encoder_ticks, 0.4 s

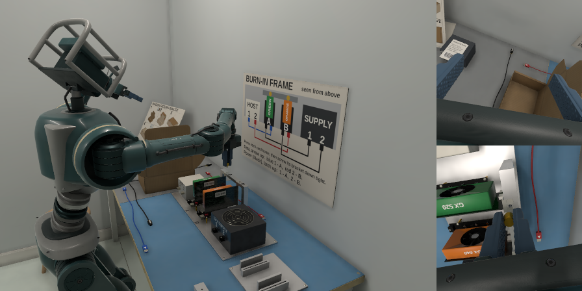R joints 90 9 -85 54 -93 95 -39, 581 -56 187, -1 -1 -100, 100 -9 -1, 12. L joints 4 73 53 136 -101 95 33, 365 395 428, 86 3 -51, 4 -100 1, 110. Torso joints 419. Base. Camera -177 -1036 669, 56 77 -31, 81 -59 0
3071,2146,1083,2667,990,3128,1600,12,2090,2876,2649,3598,902,3129,2426,110,419,0,0,2048

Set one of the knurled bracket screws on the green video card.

3062,2142,1079,2659,983,3117,1590,0,2090,2876,2649,3598,902,3129,2426,110,419,0,0,2048
